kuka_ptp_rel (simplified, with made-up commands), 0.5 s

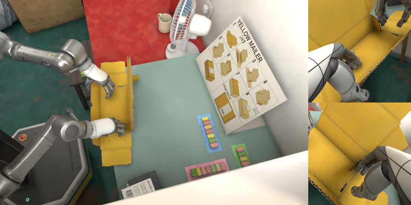R joints -7 17 -38 110 -21 -58 45, 478 -149 821, 16 1 -99, 99 4 16, 38, tips 14 24 134, 25 77 135, 7 78 135, -11 78 131. L joints 1 12 -35 108 16 -67 11, 463 57 803, -14 -13 -98, -86 51 6, 64, tips 12 -11 134, 25 -91 136, 6 -90 135, -12 -95 131. Torso joints 864. Base. Camera 499 -553 1823, 17 43 -89, 96 -29 4

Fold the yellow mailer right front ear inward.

R: PTP_REL {A1 -4.90, A2 3.91, A3 6.21, A4 4.04, A5 2.70, A6 -0.88, A7 2.11}
R: GRIP(37.8)
L: PTP_REL {A1 -0.06, A2 0.04, A3 0.02, A4 0.00, A5 0.04, A6 0.10, A7 -0.05}
L: GRIP(69.9)
L: SET_middle({middle_x 0.5, middle_y -2.7, middle_z -1.0})
L: SET_ring({ring_x 0.0, ring_y 2.5, ring_z -0.1})
